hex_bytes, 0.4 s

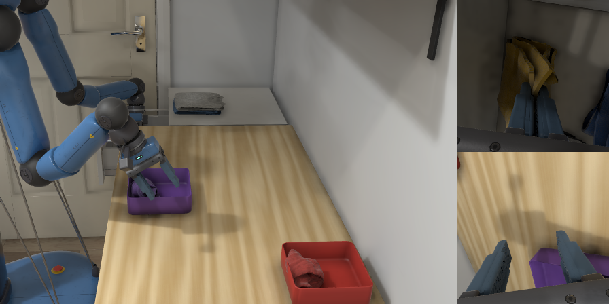R -136 678 1217, 50 87 5, -86 50 -9, 59. L -330 952 2054, 3 94 -34, -9 34 93, 8. Base. Camera 1590, 1 43 90, 100 -3 0

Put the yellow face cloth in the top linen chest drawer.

8008008008008008005EF8039198A0893801802F47800800800
